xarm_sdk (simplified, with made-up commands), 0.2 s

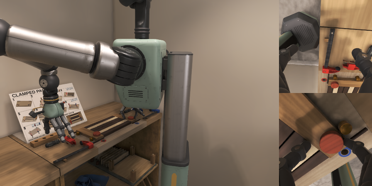R 228 -449 895, -2 0 -100, -89 -45 2, 58, tips 0 -36 144, 23 98 133, 0 40 147, -23 102 129. L 407 150 1023, 0 1 -100, 91 -41 0, 99, tips 0 59 145, 23 -102 129, 0 -58 146, -23 -102 129. Base. Camera -119 852 1413, 20 -95 -24, -98 -21 1
right.set_servo_cartesian([227.9, -449.1, 895.3, 178.9, 0.4, -63.3])
right.set_gripper_position(393)
right.move_thumb(0.0, -36.1, 144.2)
right.move_index(23.0, 98.2, 133.0)
right.move_middle(0.0, 40.0, 146.9)
right.move_ring(-23.0, 102.1, 129.3)
left.set_servo_cartesian([407.1, 149.9, 1022.6, -179.8, -0.4, 65.9])
left.set_gripper_position(667)
left.move_thumb(0.0, 59.0, 145.2)
left.move_index(23.0, -102.2, 129.3)
left.move_middle(0.0, -57.7, 146.5)
left.move_ring(-23.0, -102.4, 129.1)
base.move(0.0, 0.0, 0.0)

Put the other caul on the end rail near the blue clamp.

right.set_servo_cartesian([227.0, -449.7, 903.3, 178.5, 0.3, -63.4])
right.set_gripper_position(449)
right.move_thumb(0.0, -46.1, 145.2)
right.move_index(23.0, 102.7, 128.6)
right.move_middle(0.0, 38.7, 146.9)
right.move_ring(-23.0, 101.8, 129.5)
left.set_servo_cartesian([407.4, 149.7, 1022.8, -179.8, -0.4, 65.9])
left.set_gripper_position(672)
left.move_thumb(0.0, 59.4, 145.1)
left.move_index(23.0, -102.0, 129.0)
left.move_middle(0.0, -57.7, 146.4)
left.move_ring(-23.0, -102.0, 129.2)
base.move(0.2, 0.0, 0.0)
